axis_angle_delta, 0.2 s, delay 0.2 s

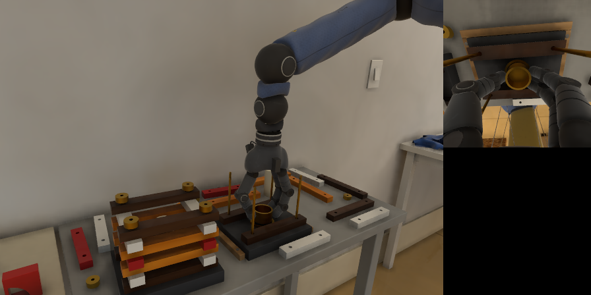R 644 -222 65, 1 1 -100, -41 -91 -1, 42, tips 0 -32 176, 15 32 178, -15 31 178. Base. Camera 261 379 456, 63 -72 -31, -75 -66 2

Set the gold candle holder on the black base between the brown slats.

position: 0.0 0.0 -0.8; gripper: 2.7; thumb: 0.0 0.6 -0.2; index: 0.0 -0.4 -0.1; middle: 0.0 -0.4 -0.1
base: 0.0 0.0 0.0
